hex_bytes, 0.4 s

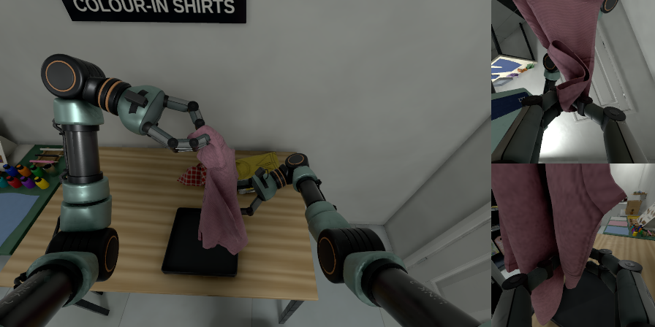R -47 595 360, -89 21 -41, -42 0 91, 37, tips 0 -27 145, 12 26 147, -12 27 147. L -75 283 313, 91 33 -24, 37 -40 84, 0, tips 0 2 141, 12 -5 145, -12 -7 145. Base. Head 0 49. Camera 1703, 0 75 66, 100 0 0

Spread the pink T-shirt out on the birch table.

800800800800800800C288008327F98007DF7F98007DF7F9800800800800800800FFF800800800800800800800800800800800800800800
